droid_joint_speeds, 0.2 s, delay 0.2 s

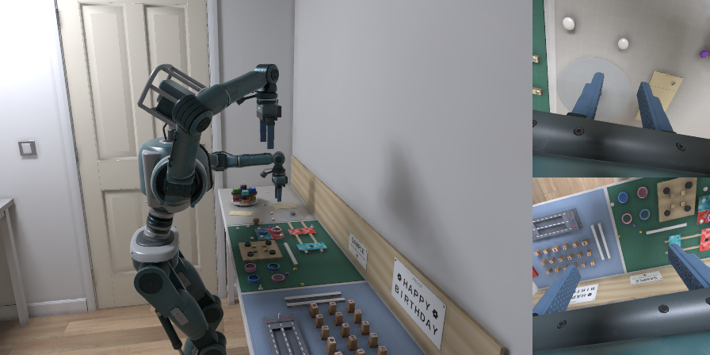R joints -9 140 45 95 -36 106 -142, 332 -251 1313, 0 0 -100, 0 100 0, 110. L joints 56 52 -50 74 67 -96 14, 518 409 890, -1 0 -100, 0 100 0, 43. Torso joints 408. Base. Camera 97 -1482 1551, 18 94 -27, 98 -19 0

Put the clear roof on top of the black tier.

[0.00, 0.00, 0.00, 0.00, 0.00, 0.00, 0.01, 0.00, 0.20, -0.42, -0.08, -0.64, -0.14, 0.13, -0.18, 0.61, 0.000, 0.000, 0.000, 0.00]
